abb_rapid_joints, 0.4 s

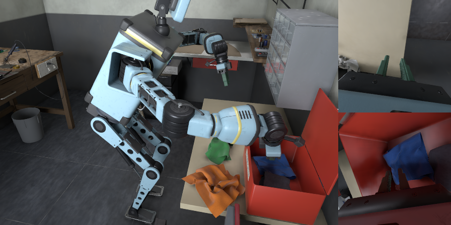R joints 107 49 -80 69 -76 66 14, 649 -321 66, 20 44 -87, 4 -89 -45, 20. L joints 114 63 -84 131 74 -76 58, 460 229 124, 31 -16 -94, 22 97 -10, 31. Torso joints 338. Base. Camera 430 -1146 672, -19 85 -49, 97 22 0
T_ROB_R: MoveAbsJ [107.4,49.4,-80.0,69.1,-75.7,66.4,13.8], vmax, fine, tool0;
T_ROB_R: g_MoveTo 19.9;
T_ROB_L: MoveAbsJ [114.4,63.4,-83.8,131.4,73.7,-76.2,57.5], vmax, fine, tool0;
T_ROB_L: g_MoveTo 30.5;
Set_torso [337.6];
Set_base [0.0,0.0,0.0];

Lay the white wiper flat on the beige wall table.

T_ROB_R: MoveAbsJ [115.1,52.4,-82.8,72.0,-79.6,71.8,17.4], vmax, fine, tool0;
T_ROB_L: MoveAbsJ [114.3,63.4,-83.9,131.4,73.6,-76.1,57.5], vmax, fine, tool0;
Set_base [-0.2,0.0,0.0];
